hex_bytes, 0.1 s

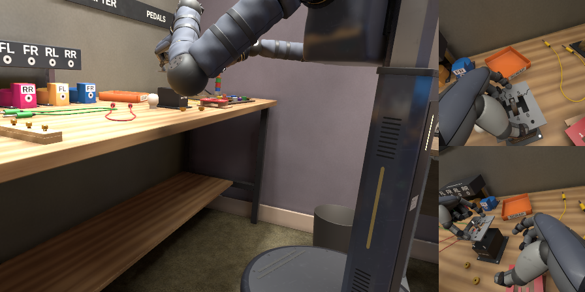R -35 -11 1230, -33 57 -75, -92 0 40, 53, tips 15 1 124, 15 93 125, 6 44 74, -10 40 66, -21 39 60. L -157 -5 1125, 18 88 43, 92 0 -38, 48, tips 16 -5 124, 15 -91 125, 6 -44 63, -10 -43 56, -22 -42 51. Base. Camera 882, 1 22 97, 100 -7 0

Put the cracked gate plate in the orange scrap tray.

8008008008008008007328008008008008008008008008008008008008008008008487F6789800800800A8F800800800800800800800800800800800800800800800800800800
